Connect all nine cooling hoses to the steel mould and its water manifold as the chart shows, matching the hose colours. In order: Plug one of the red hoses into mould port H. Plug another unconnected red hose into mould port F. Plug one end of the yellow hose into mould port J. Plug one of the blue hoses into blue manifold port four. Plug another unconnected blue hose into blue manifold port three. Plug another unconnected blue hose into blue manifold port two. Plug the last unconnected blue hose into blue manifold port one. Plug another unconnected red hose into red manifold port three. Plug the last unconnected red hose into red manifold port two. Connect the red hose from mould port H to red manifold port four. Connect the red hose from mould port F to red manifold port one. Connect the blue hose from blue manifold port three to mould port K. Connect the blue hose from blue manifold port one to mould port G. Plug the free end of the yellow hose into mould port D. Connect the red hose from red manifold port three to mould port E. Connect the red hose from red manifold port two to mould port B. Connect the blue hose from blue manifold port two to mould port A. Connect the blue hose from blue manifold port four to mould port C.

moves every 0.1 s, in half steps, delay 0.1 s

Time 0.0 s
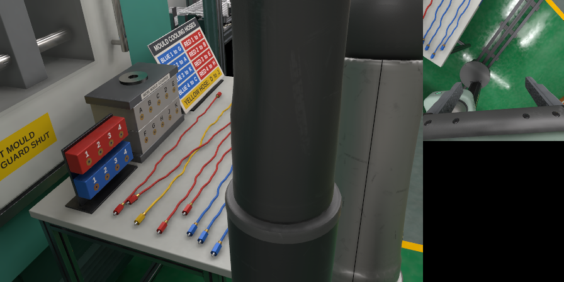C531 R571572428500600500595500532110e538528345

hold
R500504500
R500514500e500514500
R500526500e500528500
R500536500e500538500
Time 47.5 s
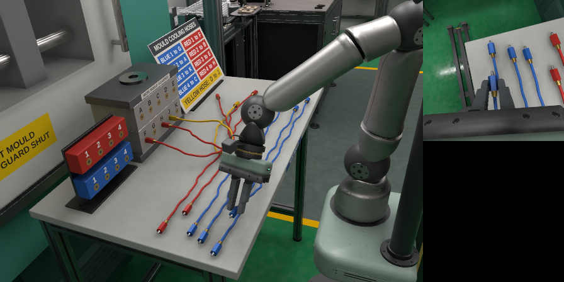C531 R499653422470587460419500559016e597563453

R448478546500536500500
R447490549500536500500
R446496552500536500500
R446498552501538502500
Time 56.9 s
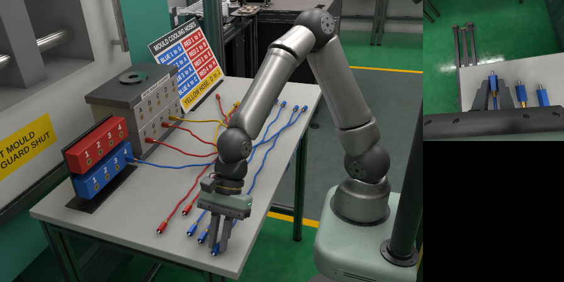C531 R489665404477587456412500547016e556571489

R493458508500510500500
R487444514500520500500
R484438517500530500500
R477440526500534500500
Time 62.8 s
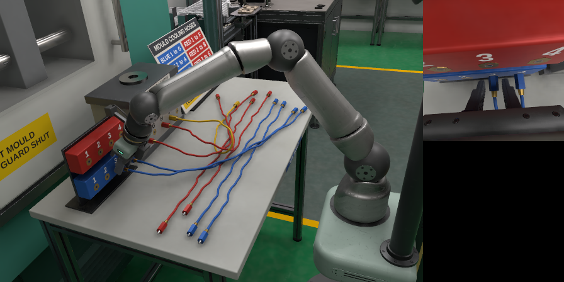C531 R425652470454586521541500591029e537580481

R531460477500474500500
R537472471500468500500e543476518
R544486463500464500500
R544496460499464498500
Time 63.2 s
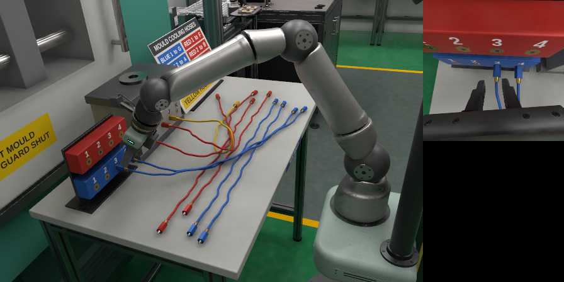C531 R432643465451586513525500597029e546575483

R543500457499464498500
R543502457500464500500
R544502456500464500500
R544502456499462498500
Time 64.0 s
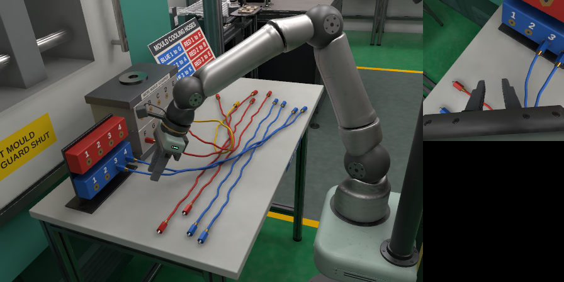C531 R450643448452586487473500596029e561569487

R545502458499464498500
R545504458500462500500
R544506458500462500500
R544506458499464498500
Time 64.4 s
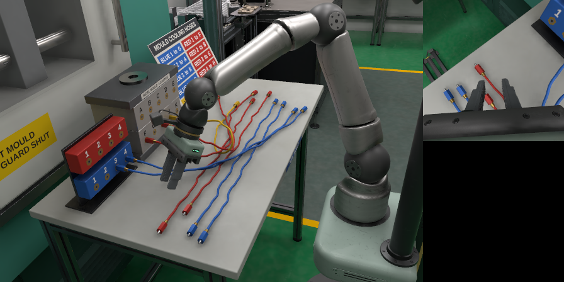C531 R462644437458586472444499583029e564570493

R545510458499464498500
R544512458500464500500
R544516458500464500500
R544518458500464500500
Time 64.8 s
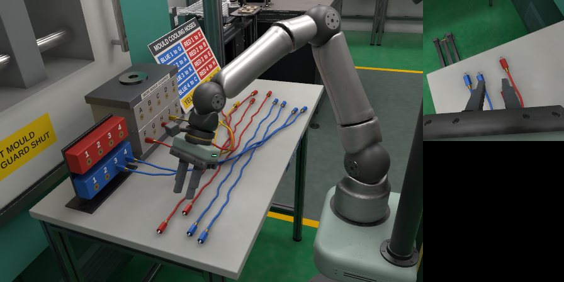C531 R471646428468587462423500564029e563573500

R541520462499466498500
R535518468499470498500
R526516477500478500500
R517510486500486500500
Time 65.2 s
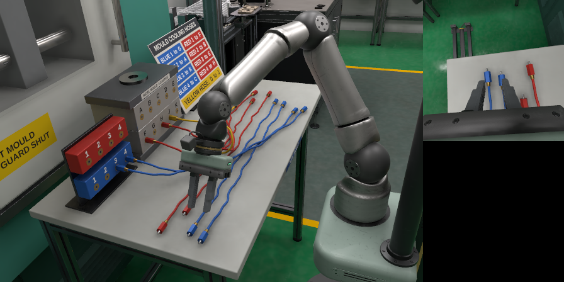C531 R480650419479587455409500542029e557577505

hold
R500500500
hold
hold
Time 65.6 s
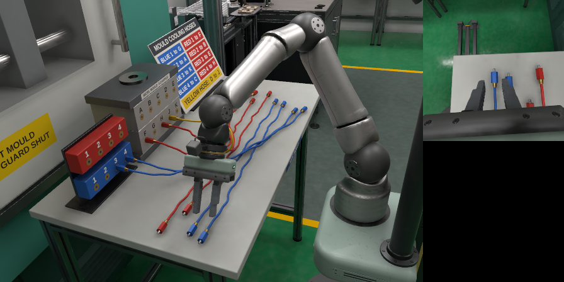C531 R482651418482587453407500537029e556578506

R497518490500504500500
R494536480500506500497
R494544480500506500500
R496546488500506500500
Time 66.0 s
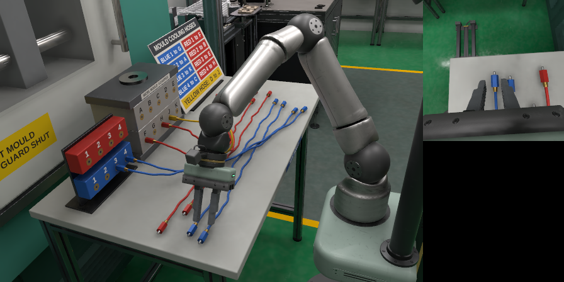C531 R482656415481587454408500539026e554578504

R499542494
R502534499
R501518502
R500506500
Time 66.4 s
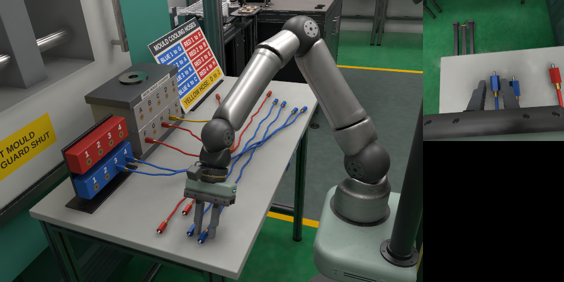C531 R481665414480587454409500541026e551578501

hold
hold
R500500500500500500474
hold
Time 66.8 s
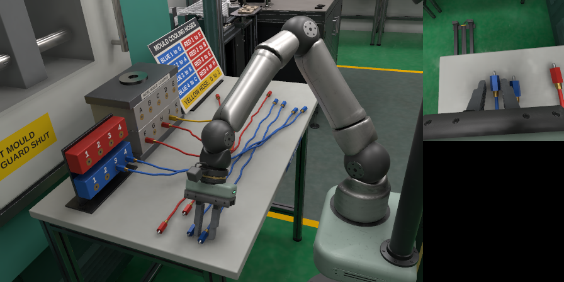C531 R481665414479587454409500541026e550579501

hold
hold
R498498501500502500500
R496482505500506500500
R490462507500510500500
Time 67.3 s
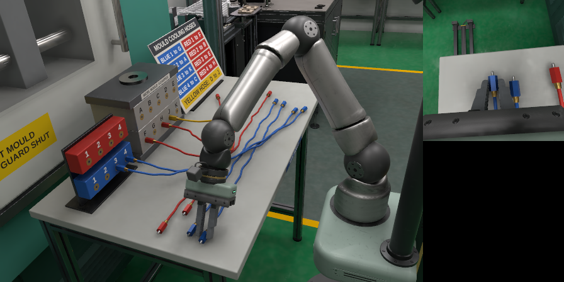C531 R481665414479587454409500542016e551578501

R487450509500520500500e534478487
R485446510500530500500e546468471
R483446514500536500500e551466459
R475450518500536500500
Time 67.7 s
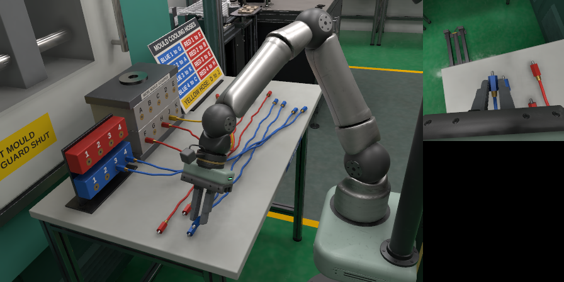C531 R478653416471587459418500558016e558573497

R467460527500536500500
R461470532500536500500
R457480534500536500500
R454488536501538502500
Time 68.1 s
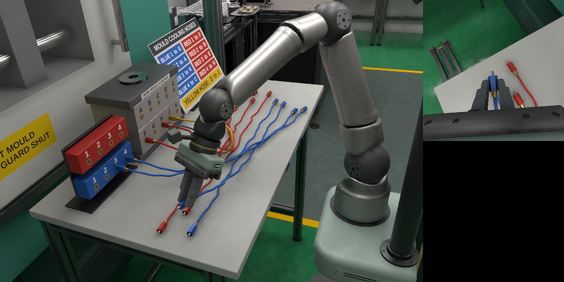C531 R471645422461587468438501578016e566568489

R455496538501538502500
R453500539500536500500
R453502539500536500500
R456504540500536500500
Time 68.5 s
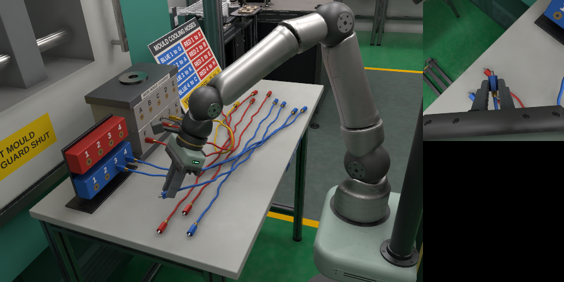C531 R460645431454587481462501593016e565567482

R456502540501536502500
R454502541503538501500
R455502538502538499500
R455502538500536500500
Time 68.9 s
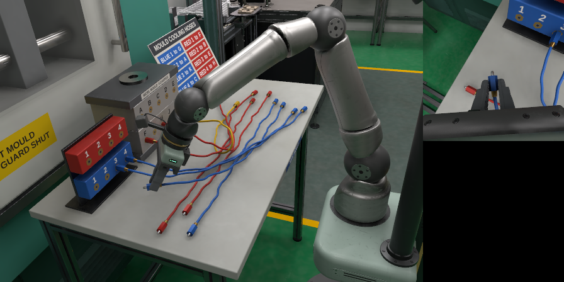C531 R451645439451587493486500599016e560568478

R454502541501536502500
R455504538501536502500
R454506536500536500500
R454508536500536500500e452524499
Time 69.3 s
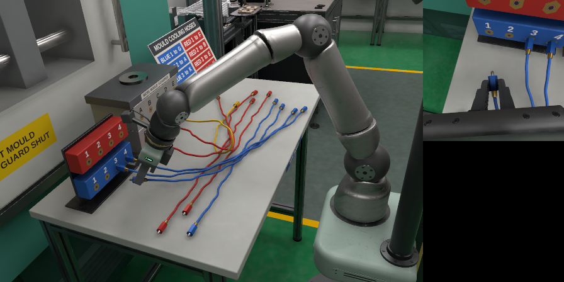C531 R440646448451587509517500598016e551572477

R456514533500534500500
R461520528500530500500
R463524520501518502500
R467524515
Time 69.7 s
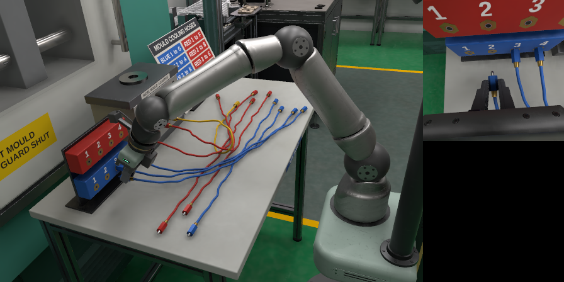C531 R431649455455587520540500591016e540577476

R481514508
R495504503
hold
hold
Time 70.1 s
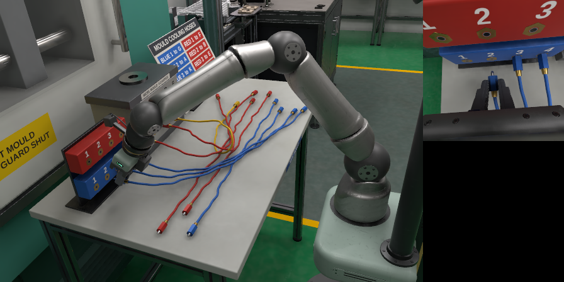C531 R427652457454586521541500591016e536580476

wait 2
R489500506
R478500510
R478500510
R481498508
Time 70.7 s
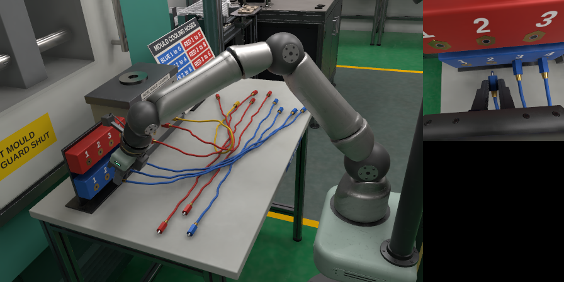C531 R425652458454587521541500591016e535581476

R484500509
R486502508
R487500505
R483500507
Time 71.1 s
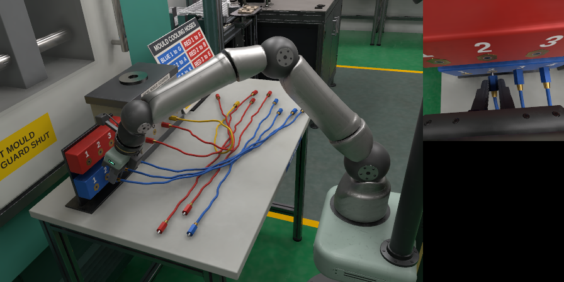C531 R422652459454587521541500591016e532583477

R481500508
R480500509
R480500509
R484500509
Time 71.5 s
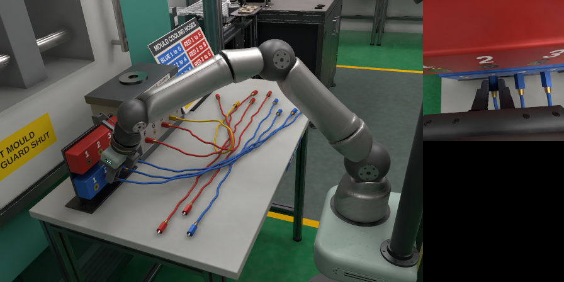C531 R420652460456587520541500591016e530585477

R486502508
R491502505
R495502503
R498502501
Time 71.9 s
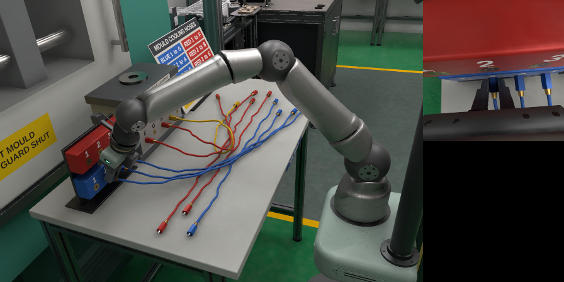C531 R419652460456587520541500591016e530585477

R500500500
R503500501
hold
hold
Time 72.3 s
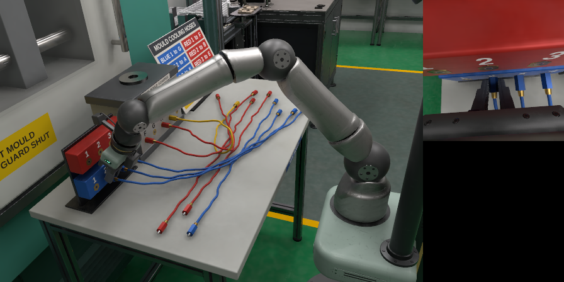C531 R419652460454586520541500591016e531584477

R500500500500500500500
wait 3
R500500500500500500515
R500500500500500500513
hold
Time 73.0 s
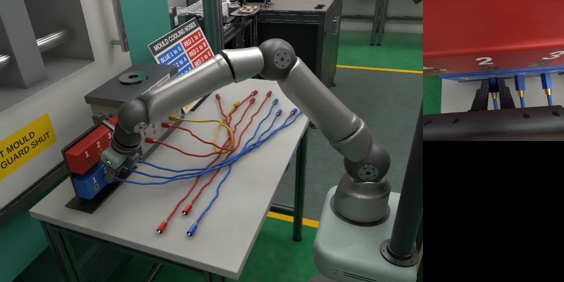C531 R419652460454586520541500591029e531584477

hold
R505492497
R515476494500498500500
R526464489500490500500
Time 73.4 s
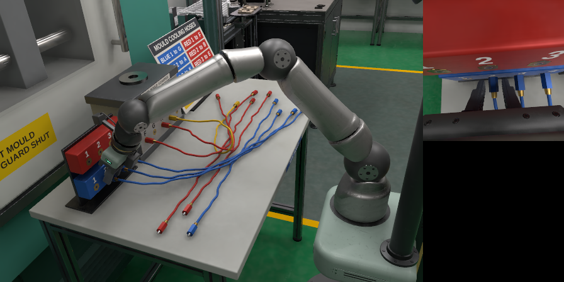C531 R420651460454586520541500591029e531584477

R530462484500476500500
R533470480500468500500
R538482477500464500500
R542492473500464500500
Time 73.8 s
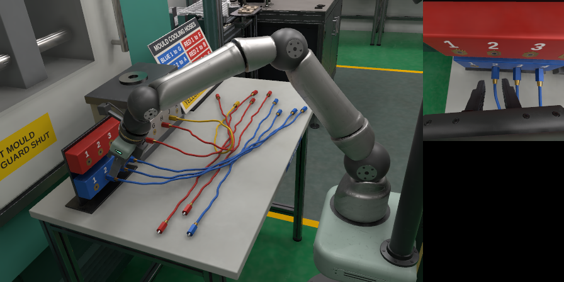C531 R425644457452586515529500596029e539578479

R543498470499464498500
R543502470499464498500
R544502472500464500500
R543502470500464500500
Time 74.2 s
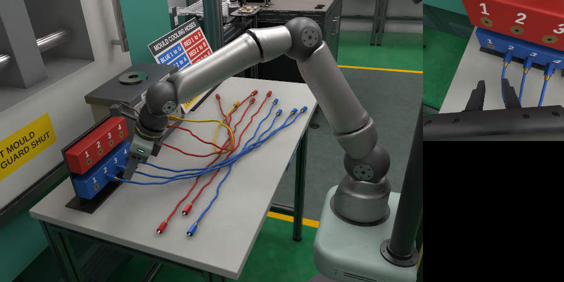C531 R436643450450586499498500600029e548574482

R543502470499464498500e525494525
R543502470499464498500e522496529
R543502470500464500500e521498527
R543504470500462500500
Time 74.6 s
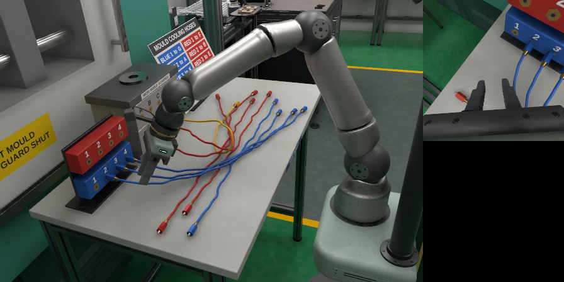C531 R444643445451586487474500597029e554572487

R544504472500462500500
R544504472499464498500
R545506469499464498500
R544510472500464500500
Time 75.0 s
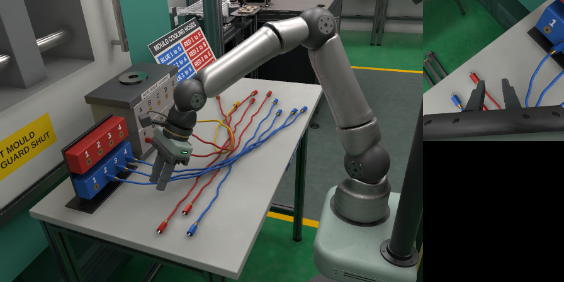C531 R455644437458586473445500584029e558572493

R544510472500464500500
R544512472499464498500
R542516473499464498500
R540518474500464500500
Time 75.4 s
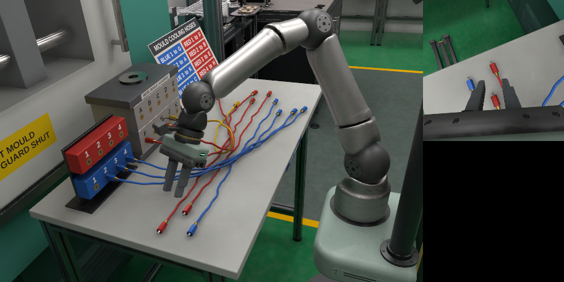C531 R465646431467586462424500565029e558575501

R540518474500464500500
R535516477500468500500e477526533
R527514483500476500500
R518510488500486500500
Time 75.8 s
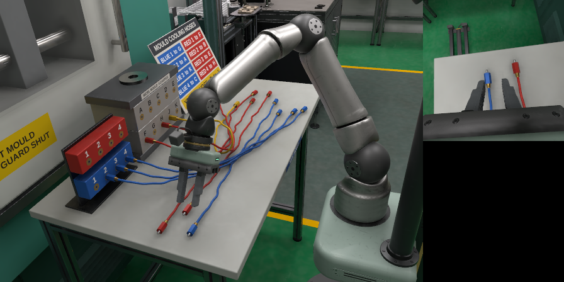C531 R473650425478586455410500543029e554580508

R508504494499494498500
hold
hold
hold
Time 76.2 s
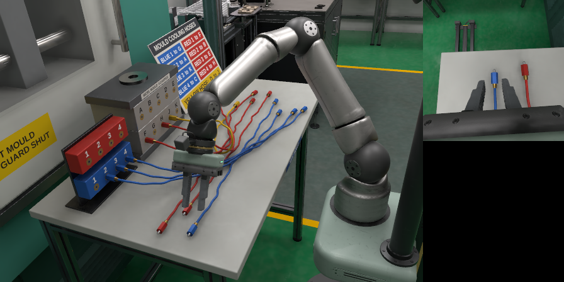C531 R476651424482586453407500537029e553582510

R497516490500502500500
R493534483500506500500
R493546483500506500500
R497548490500506500500
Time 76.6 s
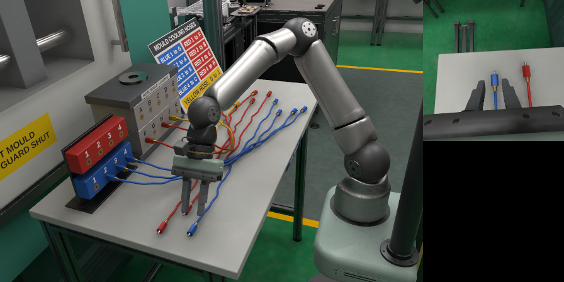C531 R475654422481586453407500538029e551581508

R497542495
R499532498
R500518500
R501506502
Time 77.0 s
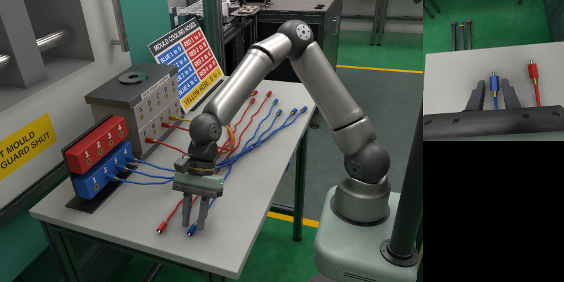C531 R474664420480586454409501541029e548582506

hold
hold
R500500500501500502471
hold
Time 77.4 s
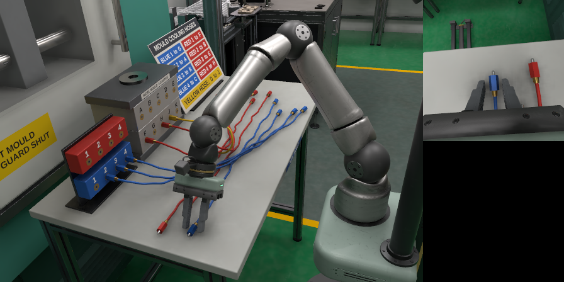C531 R474665420480586454409500541029e547582506

hold
hold
R500498500
R495482503499504498500
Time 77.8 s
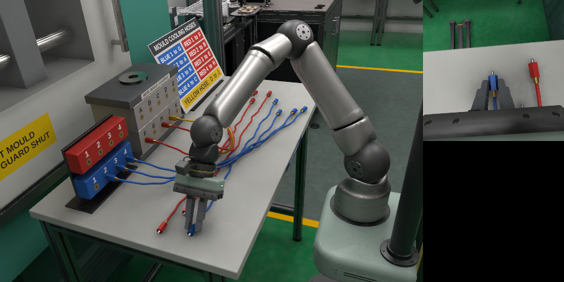C531 R474665420479586454409499541016e548582506

R488464504499512498500
R487454505500522500500
R487452505501530502500
R484454509500534500500
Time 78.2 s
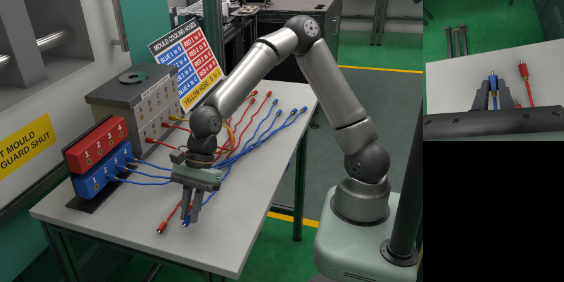C531 R472657421474586457415500552016e552579503

R481456510500536500500
R474460514500538500500
R467466515500538500500
R460476519500536500500
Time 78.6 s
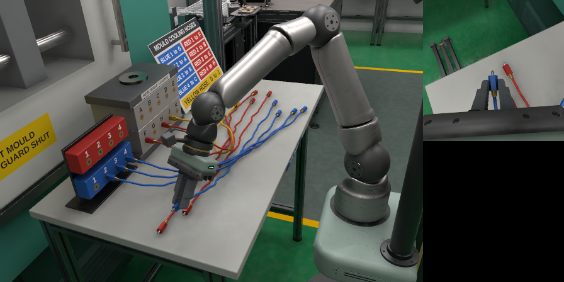C531 R467648424463586466432500574016e560571493

R457482521500536500500
R455490522500536500500
R453496523503536501500
R453500523503538501500
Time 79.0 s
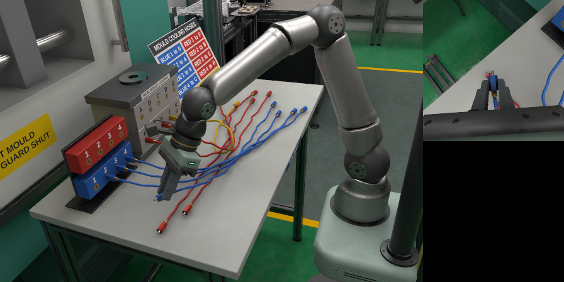C531 R458645429456587477455501589016e561569484

R455502522500538500500
R455502522500536500500
R453502523501536502500e466514487
R453502523501536502500
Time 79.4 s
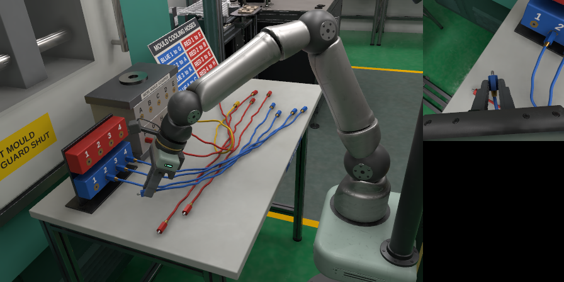C531 R447645434451587491482500598016e555570478

R454502525500538500500
R455502522500538500500
R456504524500536500500
R456506524501536502500
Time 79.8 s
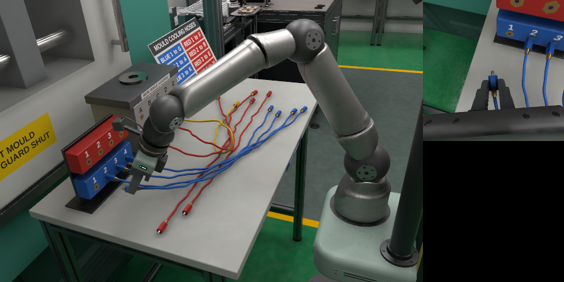C531 R438645438450587504507500600016e546574475

R457508521501536502500
R459514520500534500500
R461520521500530500500
R464524517500518500500
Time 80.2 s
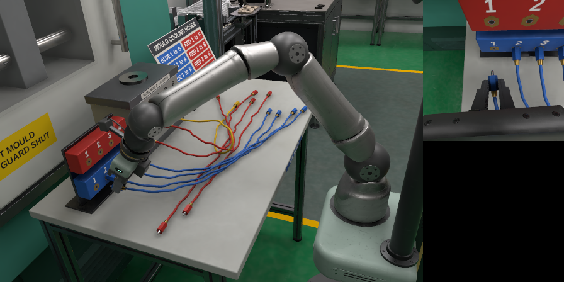C531 R428648444454587518537500593016e537579471

R468524513
R482516509
hold
R500498500
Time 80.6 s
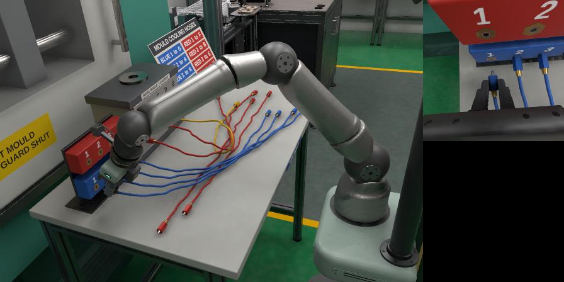C531 R423652446455587521541500591016e530584470

hold
hold
hold
R488500504
R480500509
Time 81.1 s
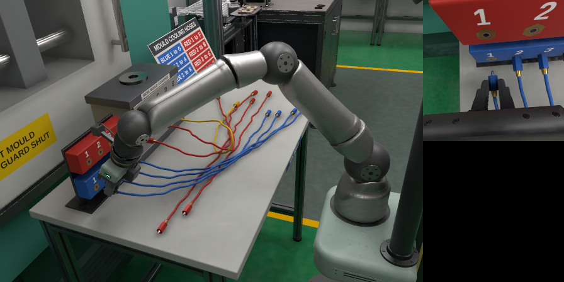C531 R422652446455587520541500591016e531584470

R478500510
R481498508
R485500506
R486500508
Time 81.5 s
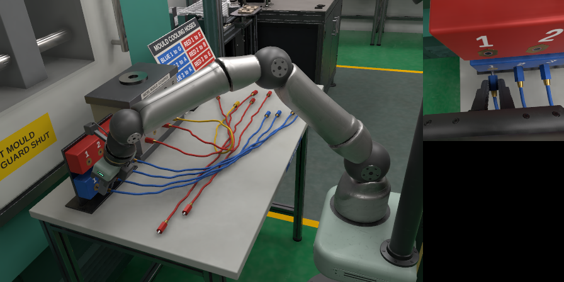C531 R418652448455587520541500591016e527587470

R485500506
R481500508
R481500508
R480500509
